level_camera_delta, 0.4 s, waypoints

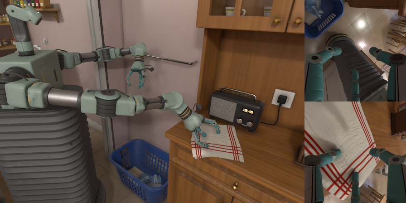R 259 520 725, 70 70 -10, 23 -35 -91, 75, tips 0 -45 146, 40 23 147, -40 24 147. L -97 427 1149, -8 86 -50, 71 -30 -64, 74, tips 0 45 147, 39 -22 146, -39 -22 147. Camera 1400, 0 43 90, 100 0 0

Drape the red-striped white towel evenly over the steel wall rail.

R499507498499500500486t500507500i493497500m506496500 L501500500500500500501t500500500i500500500m500500500
